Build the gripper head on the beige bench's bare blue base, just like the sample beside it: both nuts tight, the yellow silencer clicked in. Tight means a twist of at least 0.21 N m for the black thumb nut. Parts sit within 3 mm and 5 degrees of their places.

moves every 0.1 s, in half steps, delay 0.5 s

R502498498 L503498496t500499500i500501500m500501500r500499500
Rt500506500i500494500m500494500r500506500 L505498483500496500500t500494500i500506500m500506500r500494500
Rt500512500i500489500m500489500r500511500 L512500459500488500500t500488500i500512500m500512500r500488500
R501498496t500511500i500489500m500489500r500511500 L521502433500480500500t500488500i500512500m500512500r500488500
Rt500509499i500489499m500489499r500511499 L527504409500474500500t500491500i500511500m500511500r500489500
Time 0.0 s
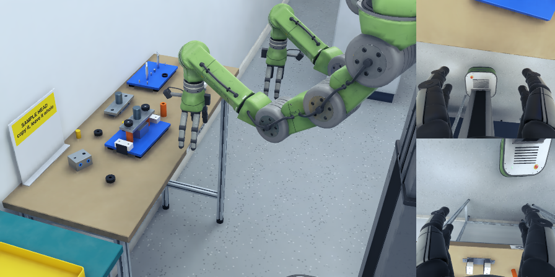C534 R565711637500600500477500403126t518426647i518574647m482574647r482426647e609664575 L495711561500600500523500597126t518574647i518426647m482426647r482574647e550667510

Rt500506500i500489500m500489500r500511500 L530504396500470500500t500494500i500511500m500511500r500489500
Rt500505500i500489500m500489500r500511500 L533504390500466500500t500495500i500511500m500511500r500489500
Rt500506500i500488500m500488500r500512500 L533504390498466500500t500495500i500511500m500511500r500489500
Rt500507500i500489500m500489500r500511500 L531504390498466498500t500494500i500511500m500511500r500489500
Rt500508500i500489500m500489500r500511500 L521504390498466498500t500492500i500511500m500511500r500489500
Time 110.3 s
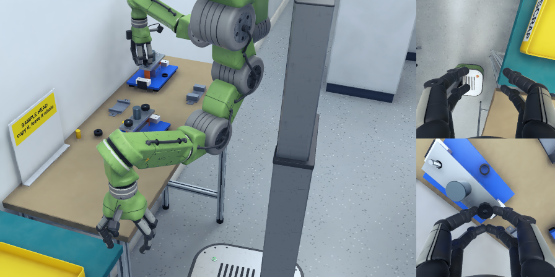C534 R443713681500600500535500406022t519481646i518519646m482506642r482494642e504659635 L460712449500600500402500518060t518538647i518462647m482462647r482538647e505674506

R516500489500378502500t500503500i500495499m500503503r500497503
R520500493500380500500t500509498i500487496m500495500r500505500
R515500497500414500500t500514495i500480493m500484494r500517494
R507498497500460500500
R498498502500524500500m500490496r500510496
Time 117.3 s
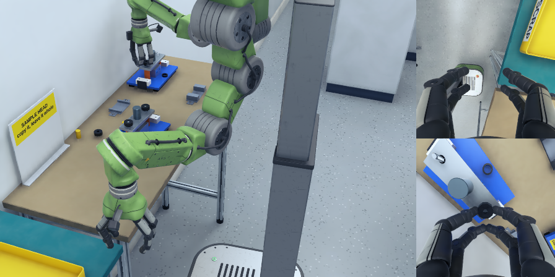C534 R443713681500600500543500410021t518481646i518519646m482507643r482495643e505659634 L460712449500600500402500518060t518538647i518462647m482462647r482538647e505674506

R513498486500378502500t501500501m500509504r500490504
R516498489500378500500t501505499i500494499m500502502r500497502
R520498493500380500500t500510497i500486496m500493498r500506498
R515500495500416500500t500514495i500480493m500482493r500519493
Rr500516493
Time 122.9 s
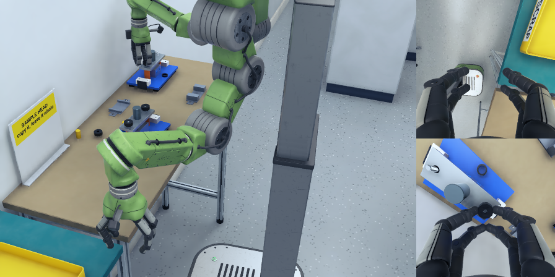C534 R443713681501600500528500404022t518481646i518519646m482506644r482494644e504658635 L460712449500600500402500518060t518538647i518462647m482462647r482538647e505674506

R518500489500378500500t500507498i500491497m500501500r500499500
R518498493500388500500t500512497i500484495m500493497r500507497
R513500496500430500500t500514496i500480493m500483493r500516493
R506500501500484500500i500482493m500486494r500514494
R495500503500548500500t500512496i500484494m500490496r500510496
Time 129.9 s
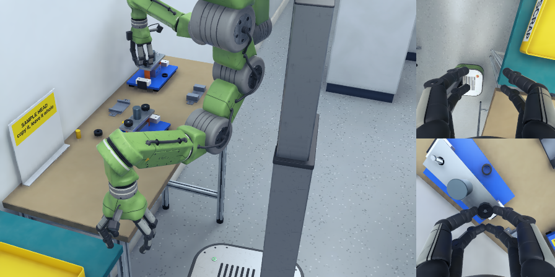C534 R443713681501600500540500408023t518481646i518520646m482506644r482493644e504657635 L460712449500600500402500518060t518538647i518462647m482462647r482538647e505674506

Rt500496500i500505500m500511501r500489501
Rt500498500i500504500m500514502r500488502
Ri500502500m500513502r500489502
R502500498500498500500i500499500r500493501
R505500493500462500500r500496501
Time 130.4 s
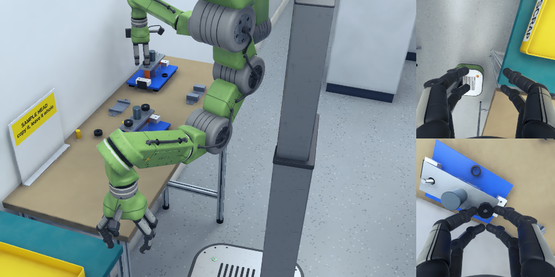C534 R443713682500600500517500401027t518478647i518522647m482508644r482491644e504655635 L460712449500600500402500518060t518538647i518462647m482462647r482538647e505674506

R507500487500414500500
R509500483500386500500m500501500
R513500486500380500500t500502500i500498500m500499500r500501500
R518500489500378500500t500505500i500495500m500496500r500505500
R520500492500380500500i500495500
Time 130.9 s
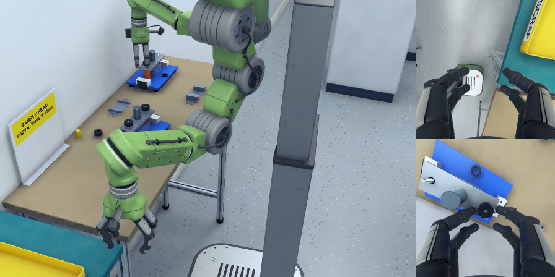C534 R443713682500600500519500402033t518476647i518525647m482522646r482478646e504655635 L460712449500600500402500518060t518538647i518462647m482462647r482538647e505674506

R515498497500416500500t500505500i500495500m500496500r500505500
R506498499500466500500t500502499i500496499m500498499r500503499
R496500501500532500500t500507497i500489496m500491497r500509497
R489500504500586500500t500512495i500482493m500484494r500515494
R486498508500614500500t500513495i500481492m500484494r500516493
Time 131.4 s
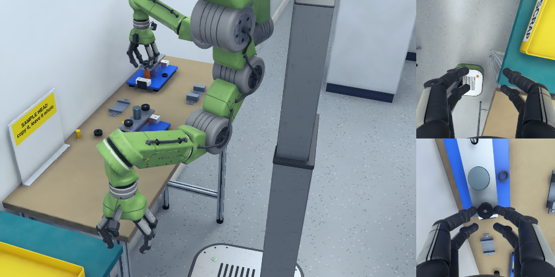C534 R446713678500600500594500465027t518478647i518522647m482521646r482479647e507660633 L460712449500600500402500518060t518538647i518462647m482462647r482538647e505674506

R486498510500620500500t500514495i500480492m500488495r500512495
R489498514500622500500t500515495i500480492
R493496515502618500500t500512496i500482494m500495498r500505498
R496496511502584500500t500505499i500492498m500498499r500502499
Rt500499500i500500499m500501500r500499500
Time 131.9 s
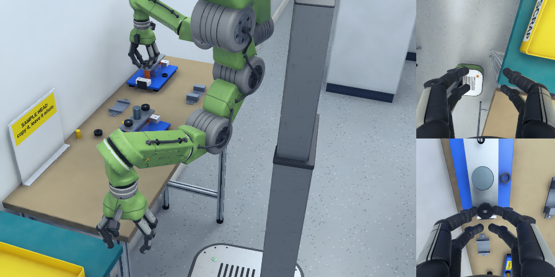C534 R445713679500600500588500453022t518481646i518519646m482509643r482491643e507661633 L460712449500600500402500518060t518538647i518462647m482462647r482538647e505674506

R503498494500470502500t500498500i500501500
R507498487500414500500t500498499i500501499m500502500r500498500
R511500484500384500500t500497500i500501500m500502500r500498500
R515500486500378500500t501501500m500509505r500490505
R518500489500378500500t500504501
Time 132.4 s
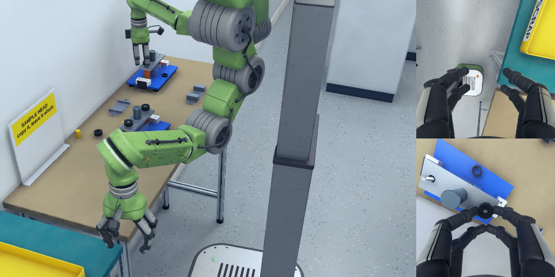C534 R443713682501600500518500402023t518481646i518520647m482507642r482494642e504655635 L460712449500600500402500518060t518538647i518462647m482462647r482538647e505674506

R520500493500382500500
R515498497500418500500t500501500i500498500m500500501r500500501
R509500498t500505498i500490498m500491497r500509497
R498500500498530500500t500510495i500483494m500484493r500516493
R489500502498584500500i500485495r500514494
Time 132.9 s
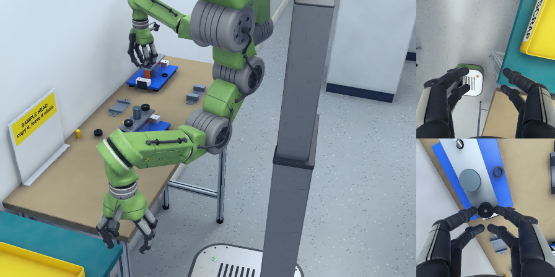C534 R445713679500600500584500446028t518479646i518522647m482512644r482488644e506659633 L460712449500600500402500518060t518538647i518462647m482462647r482538647e505674506

R485498505500614500500t500510496m500492497r500508497
R486498510502622500500t500510497m500495499
R489498514500622500500i500486495m500494498r500506498
R491498515500618500500t500509497i500488496m500495498r500505498
R496498511500584500500t500503499i500495499m500498499r500502499
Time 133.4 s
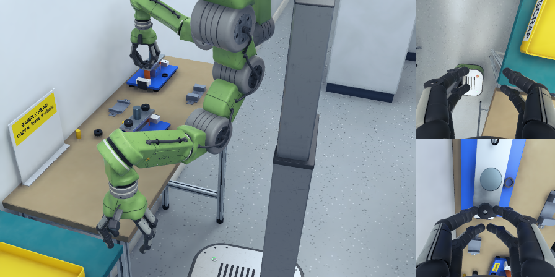C534 R446713679500600500596500473023t518481646i518520646m482506643r482493643e508661632 L460712449500600500402500518060t518538647i518462647m482462647r482538647e505674506

Rt500499500i500501500m500501500r500499500
R501498496502480502500t500499500
R504498491502436500500i500499500m500505503r500494503
R508498487500412500500t500504499i500493498m500500501r500500501
R510500488500410500500t500508497i500487496m500494498r500506498
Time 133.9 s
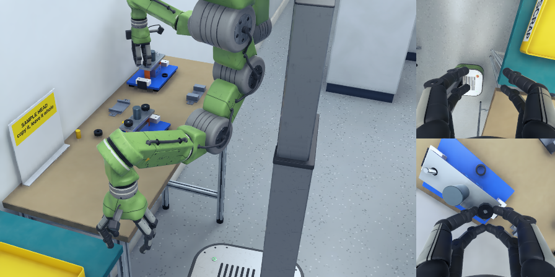C534 R443713682501600500525500403023t518481646i518520646m482506643r482494643e504655635 L460712449500600500402500518060t518538647i518462647m482462647r482538647e505674506

R510500492500438500500t500511496i500483494m500488495r500512495
Rt500509497i500486495m500491496r500509496
R499500504500522500500t500507498i500490497m500495498r500504498
R494498509500564500500t500504499i500496499m500501500r500499500
R496498511500586500500t500503500i500497500m500502501r500498501
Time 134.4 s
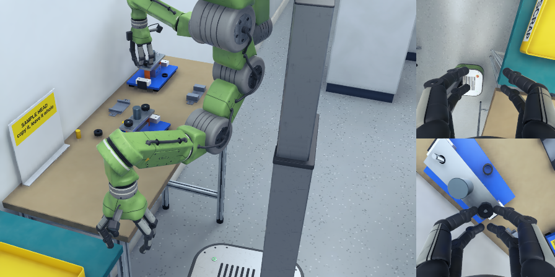C534 R444713680500600500559500419024t518480646i518521646m482509645r482490645e505656634 L460712449500600500402500518060t518538647i518462647m482462647r482538647e505674506

R495500513500590500500i500496499
R498500510500562500500t500501499i500498499m500499500r500501500
R501500504500528502500t500500499i500499499
Rt500499499i500500499m500500499r500500499
Rt500498500i500501500m500501500r500498500
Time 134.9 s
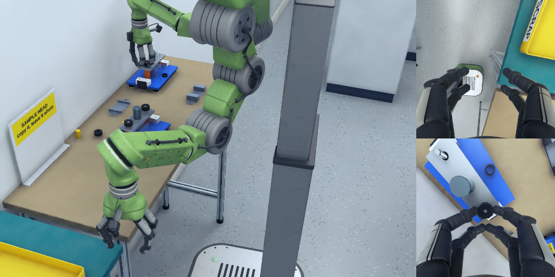C534 R443713680500600500551500414023t518481646i518520646m482507644r482493644e505657634 L460712449500600500402500518060t518538647i518462647m482462647r482538647e505674506

R502498498500500500500t500497500i500502500m500502500r500497500
Rt500495500i500504500m500505500r500494500
Ri500505500m500513501r500488501
Rt500499501i500502501m500514502r500488502
R502500498500494500500i500499501r500490502
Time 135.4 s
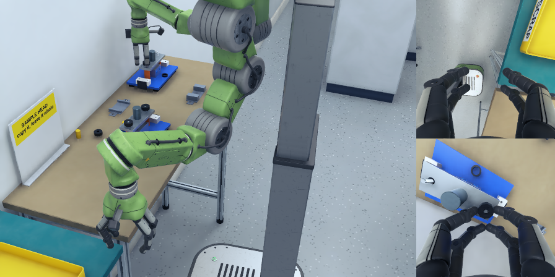C534 R443713682500600500517500401027t518479646i518522646m482508644r482491644e504654635 L460712449500600500402500518060t518538647i518462647m482462647r482538647e505674506

R505500493500456500500i500498500m500506501
R507500485500410500500
R511500484500384500500
R515498486500378500500t500503500i500498500m500499500r500502500
R518500489500378500500t500508500i500492500m500493500r500507500
R518498493500384500500t500513500i500488500m500489500r500511500
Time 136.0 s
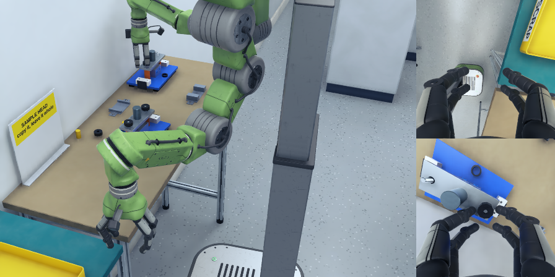C534 R443713682500600500521500402033t518476647i518525647m482521646r482478646e504654635 L460712449500600500402500518060t518538647i518462647m482462647r482538647e505674506

R513500496500422500500t500506500i500494500m500495500r500505500
R506500499500466500500t500509496i500488495m500490496r500510496
Rt500518490i500473486m500479488r500521488
R502500498498504500500t500526485i500463478m500470481r500530481
R498498500500524500500i500465480m500478486r500523486
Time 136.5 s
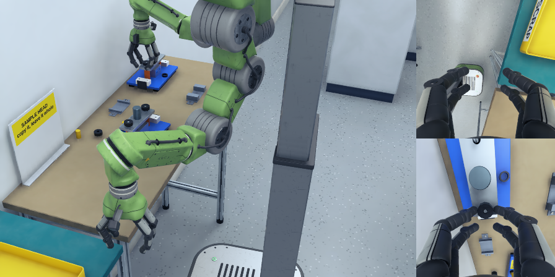C534 R446713678500600500595500467024t518480647i518520647m482520646r482480646e507659632 L460712449500600500402500518060t518538647i518462647m482462647r482538647e505674506

R496498501500544500500t500529486i500463480m500478488r500522488
R494498501500556500500
R493498503500560500500t500528487
R493498503500560500500
R495498505500560500500
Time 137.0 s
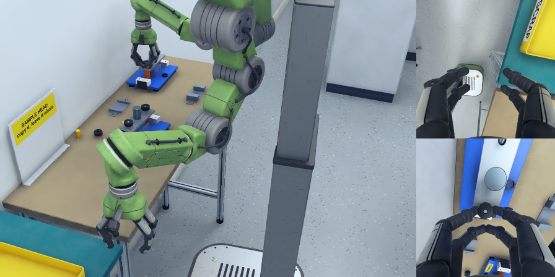C534 R447713678500600500599500489020t518482646i518518646m482505640r482495640e508661632 L460712449500600500402500518060t518538647i518462647m482462647r482538647e505674506

R495498505500560500500
R495498505502562500500
R497498506502560500500
R497498506500558500500
R499498504500538500500
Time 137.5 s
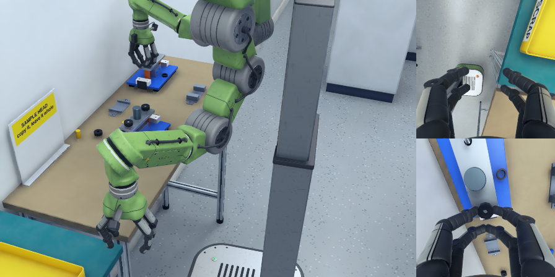C534 R445713679500600500582500443020t518482646i518518646m482505641r482495641e506658633 L460712449500600500402500518060t518538647i518462647m482462647r482538647e505674506

R500498502500516500500
hold
R502498498i500462479m500478487r500522487
hold
R502498498500502502500
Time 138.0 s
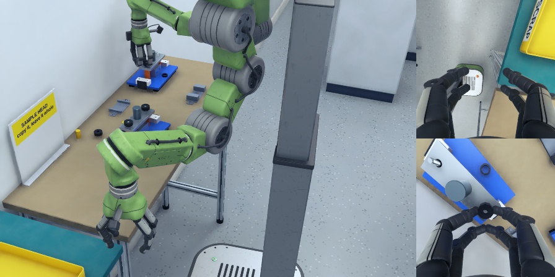C534 R443713681501600500542500409020t518482646i518519646m482505641r482495641e505655634 L460712449500600500402500518060t518538647i518462647m482462647r482538647e505674506

R502498500500512502500
R500498502500522500500
R500498502500528500500
R500498502500530500500
R502498502500520500500
hold
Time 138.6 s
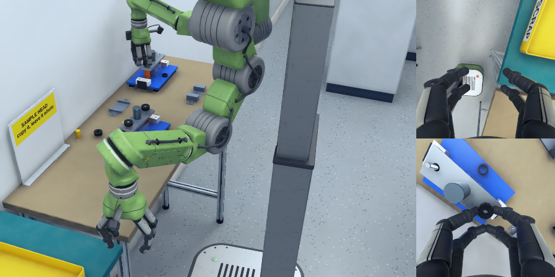C534 R443713681500600500539500408020t518482646i518519646m482505641r482495641e505655634 L460712449500600500402500518060t518538647i518462647m482462647r482538647e505674506

hold
Rt500522490i500468485m500482490r500518490
Rt500509497i500487496m500493497r500507497
Rt500499500i500500501m500501500r500499500
Rt500499500i500501500
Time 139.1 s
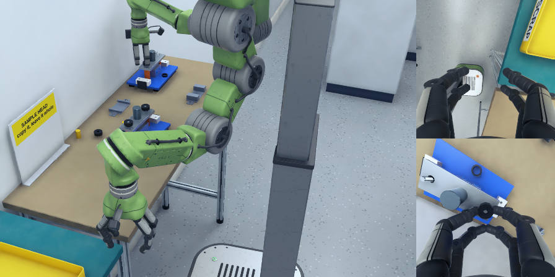C534 R443713682500600500519500402020t518483646i518519646m482505641r482495641e504654635 L460712449500600500402500518060t518538647i518462647m482462647r482538647e505674506

R502498498500498500500t500499500i500501500m500501500r500499500
R502500498500490500500t500499500i500502500m500502500r500498500
R503500493500452500500t500496500i500505500m500506501r500494501
R509500485500410500500t500495499i500506499m500511502r500488502
R513498484500386500500t500497499i500504499m500512503r500487503
R515498486500380500500t501505500i500495500m500504504r500497504
R516498491500380500500t500511500i500488500m500497502r500504502
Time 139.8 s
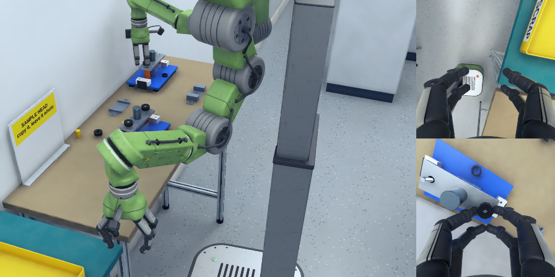C534 R443713682500600500520500402025t518480647i518521647m482507642r482493642e504654635 L460712449500600500402500518060t518538647i518462647m482462647r482538647e505674506

R518500493500388500500t500511500m500492501r500508501
R513500496500428500500t500499500m500496500r500505500
R509500498500470500500t500501499i500497499r500501500
Rt500513495i500483494m500488495r500512495
R500500500498506500500t500525489i500470485m500475486r500525486
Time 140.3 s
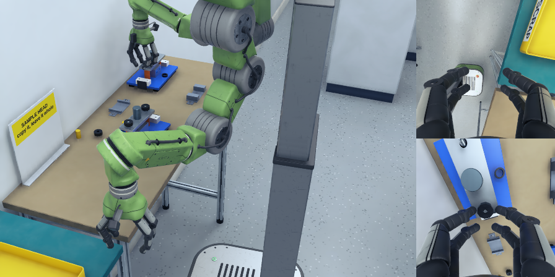C534 R445713679500600500587500451029t518478647i518524647m482518646r482482646e506658633 L460712449500600500402500518060t518538647i518462647m482462647r482538647e505674506

R496500501498526500500t500532484i500461478m500467479r500533479
R494500501500548500500t500530485m500474483r500527482
R493500503502560500500r500526483
R495498503500560500500
R498498502500538500500i500461478
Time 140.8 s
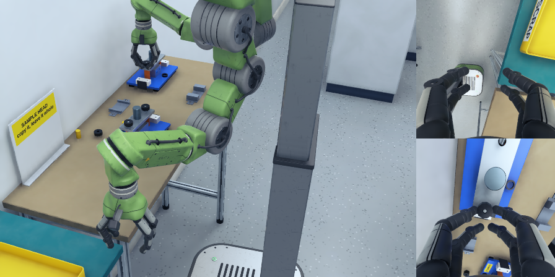C534 R447713678500600500600500492023t518480647i518519647m482508644r482492644e508661632 L460712449500600500402500518060t518538647i518462647m482462647r482538647e505674506

hold
R502498498500502500500
hold
hold
R500498502500526502500
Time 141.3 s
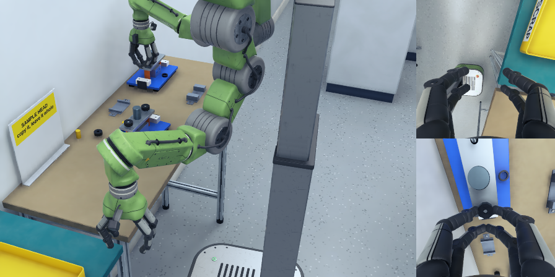C534 R445713679500600500587500451020t518482647i518519647m482505642r482495643e507658633 L460712449500600500402500518060t518538647i518462647m482462647r482538647e505674506

R497498504500550502500
R495498505500564500500
R497500506500560500500
R499498504500538500500
R502498500
hold
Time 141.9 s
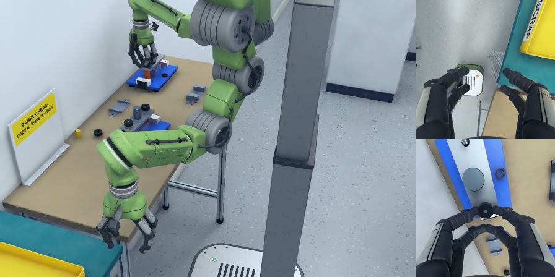C534 R444713679500600500579500439020t518482646i518519647m482505642r482495643e506658633 L460712449500600500402500518060t518538647i518462647m482462647r482538647e505674506

hold
R502498502502522500500
R499498504502544500500
R499498506500556500500
R499498506500552500500
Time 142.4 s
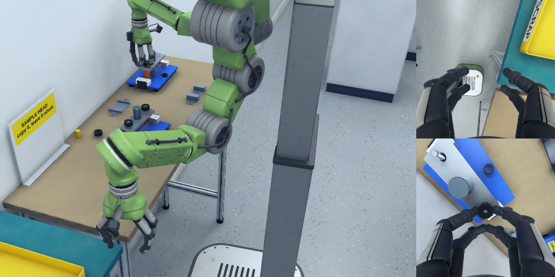C534 R443713680500600500555500416020t518482646i518519647m482505642r482495643e505655634 L460712449500600500402500518060t518538647i518462647m482462647r482538647e505674506

R501498504500534500500
hold
hold
hold
Rt500515494i500479491m500486493r500514493
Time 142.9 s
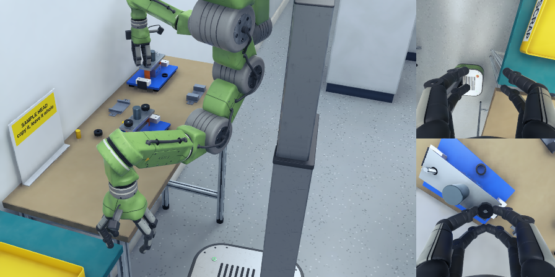C534 R443713681500600500528500404020t518482646i518519647m482505642r482495643e505654635 L460712449500600500402500518060t518538647i518462647m482462647r482538647e505674506

Rt499500500i500499500m500499500r500501500
Rt500499500i500501500m500501500r500499500
Rt500499500i500501500m500501500r500499500
Rt501499499i500501499m500501499r500499499
R502500498500490500500t500498500i500502500m500502500r500498500
R505500493500450500500t500494500i500506500m500511502r500488502
R509498485500408500500t500495500i500504500m500513503r500486503
R511498484500386500500t500498500m500513503r500487503
R515500486500382500500t500504500i500496500m500500502r500500502
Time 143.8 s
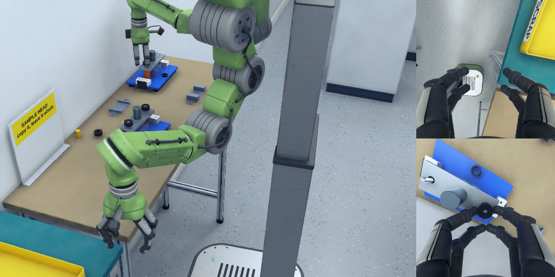C534 R443713682500600500519500402025t518479647i518521647m482507643r482493643e504653635 L460712449500600500402500518060t518538647i518462647m482462647r482538647e505674506

R518500491500380500500t500511500i500490500
R518498493498388500500t500513500i500487500m500491500r500506500e509526496 Le500498500
R513500496498428500500t500503500i500489500m500495500r500506500
R507500497500470500500t500504498i500496498m500499499r500502499
Rt500514494i500482492m500487494r500514494
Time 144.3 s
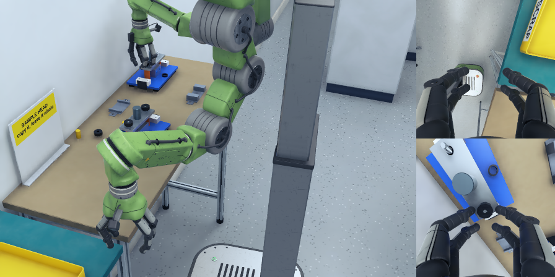C534 R444713679500600500574500433035t518475647i518525647m482520646r482480646e506656633 L460712449500600500402500518060t518538647i518462647m482462647r482538647e505674506

R500502498500506500500t500525489i500469484m500474486r500526486
R496500499500526500500t500531485i500460477m500467480r500533480
R494498501500548500500m500474483r500526483
R492498500500562500500m500475484
R493498503500562500500r500525484
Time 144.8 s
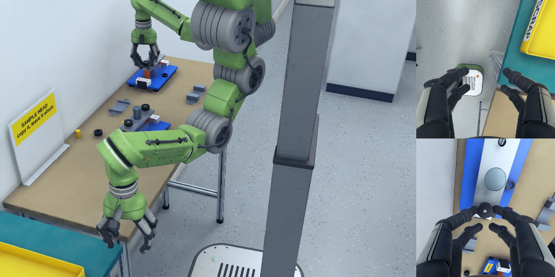C534 R447713678500600501600500492025t518479648i518520648m482513646r482487646e508661632 L460712449500600500402500518060t518538647i518462647m482462647r482538647e505673506

R498498502500540502500
hold
R502498498500502500500
hold
hold
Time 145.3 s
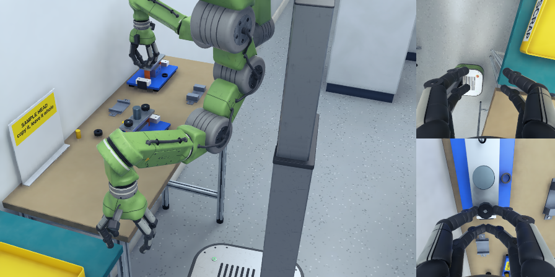C534 R445713678501600501591500459021t518482647i518519647m482505642r482495642e507660632 L460712449500600500402500518060t518538647i518462647m482462647r482538647e505673506

R500498502500526500500
R497498504500550500500
R495498505500562500500
R497498506500560500500
R499498504500540500500
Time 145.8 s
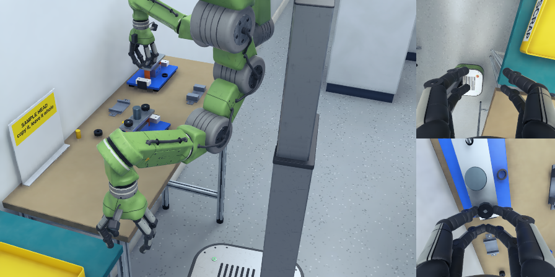C534 R445713679500600500586500449021t518482647i518519647m482505642r482495642e506659633 L460712449500600500402500518060t518538647i518462647m482462647r482538647e505673506

hold
R502498498
hold
R502498498500504500500
R500498502500522500500
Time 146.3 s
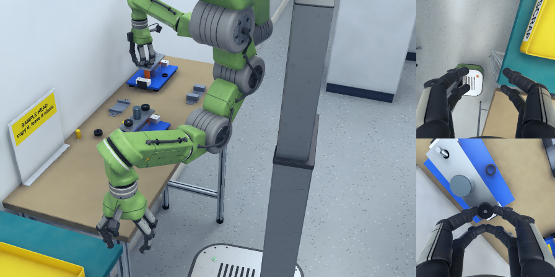C534 R444713680500600500557500418021t518482647i518519647m482505642r482495642e505656634 L460712449500600500402500518060t518538647i518462647m482462647r482538647e505673506

R499498504500542500500
R499498506500554500500
R499498506500552500500
R501498504502534500500
R502498500
hold
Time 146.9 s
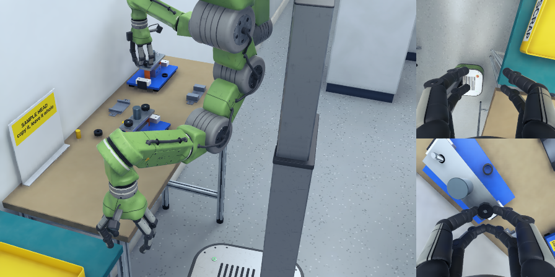C534 R443713680501600500550500413021t518482647i518519647m482505642r482495642e505656634 L460712449500600500402500518060t518538647i518462647m482462647r482538647e505673506

hold
Rt500515494i500478491m500486493r500514493
Rt500499500i500499500m500499500r500501500
Ri500501500m500501500r500499500
R502498498500498502500t500499500i500501500m500501500r500499500
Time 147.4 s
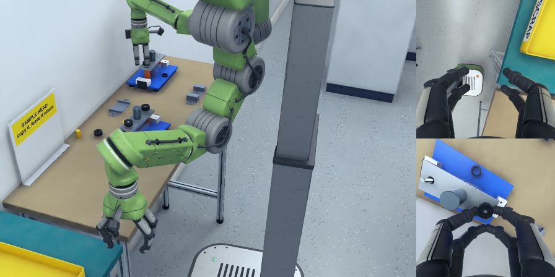C534 R443713682500600500518500402021t518482647i518519647m482505642r482495642e504654635 L460712449500600500402500518060t518538647i518462647m482462647r482538647e505673506

Rt500499499i500501499m500501499r500499499
R502500498500492500500t500498500i500502500m500502500r500498500
R503498493500452500500t500495499i500506499m500512501r500489501
R507498487500408500500i500505500m500513503r500487503
R513500486500386500500t500498500i500501500m500513503r500487503
R517500487500382500500t500504500i500496500m500501502r500499502
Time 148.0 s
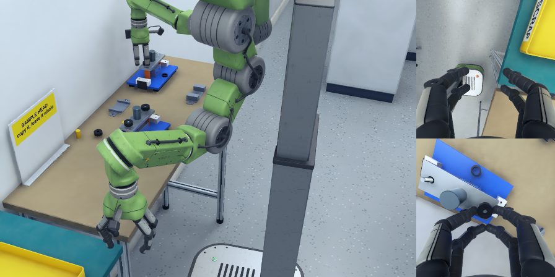C534 R443713682500600500519500402026t518479647i518521647m482507643r482493643e504654635 L460712449500600500402500518060t518538647i518462647m482462647r482538647e505673506

R518498489500380500500t500510500i500490500m500492501r500506501
R518498493500388500500t500512500i500488500r500509501
R513500496500428498500i500489500m500496500r500505500
R506500499500470498500t500502499i500497499r500501500
Rt500511495i500482492m500487494r500513494
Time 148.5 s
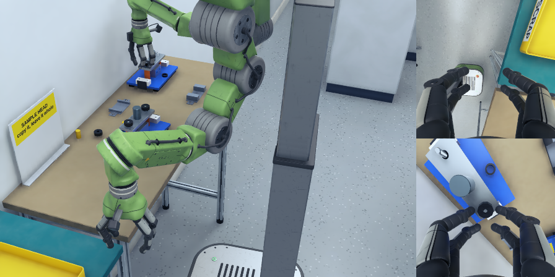C534 R444713680500600500567500426036t518474646i518526647m482519645r482481645e506657633 L460712449500600500402500518060t518538647i518462647m482462647r482538647e505673506

R502502500498504500500t500521490i500469484m500474486r500526486
R498500502500526502500t500528485i500462477m500467479r500533479
R494500501500548502500m500473483r500526483
R493498503500562500500t500528486i500461478m500473483r500527483
R493498503500560500500
